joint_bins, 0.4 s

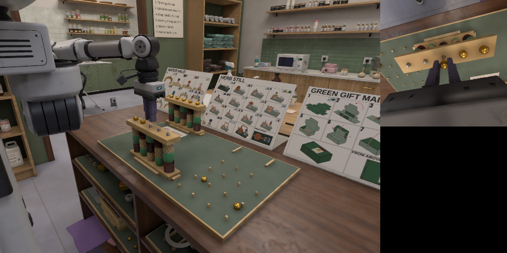R joints -82 103 67 140 65 93 118, 520 39 195, 1 0 -100, -1 100 0, 18. Torso joints 604. Base. Camera 137 -560 431, 64 68 -36, 73 -69 1

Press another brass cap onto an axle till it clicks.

126 125 132 133 132 126 126 18 128 128 128 128
